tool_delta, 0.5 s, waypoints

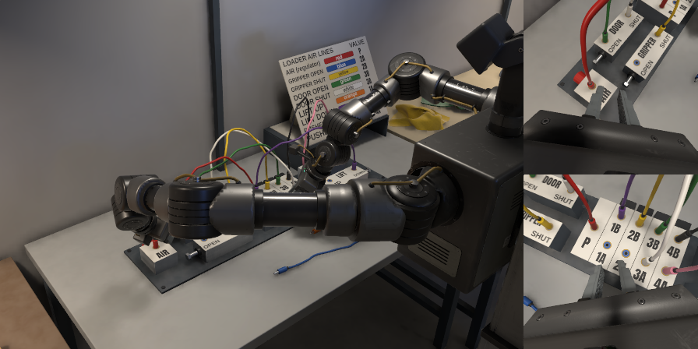R 87 912 1348, -51 83 22, 26 -9 96, 26. L -250 883 1123, 20 80 56, 90 7 -43, 26. Base. Camera 1002, 0 53 85, 100 0 0

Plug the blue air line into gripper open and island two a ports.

R360561422500445461500 L552610521498440529500 B500500500
